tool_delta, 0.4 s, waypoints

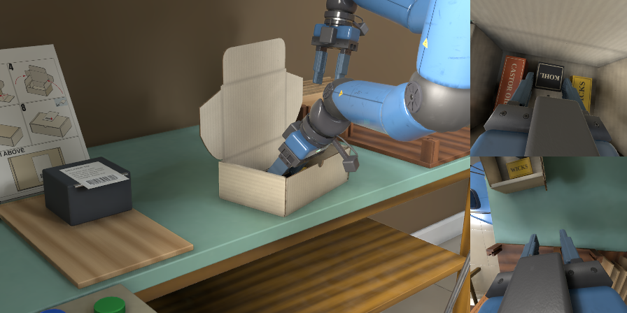R 213 294 1440, -16 97 -21, -79 0 62, 44. L 90 439 1197, -48 80 37, 62 0 79, 59. Base. Camera 466, 0 32 95, 100 0 0

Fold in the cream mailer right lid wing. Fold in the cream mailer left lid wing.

R500501500 L506500493500500500506 B500500500
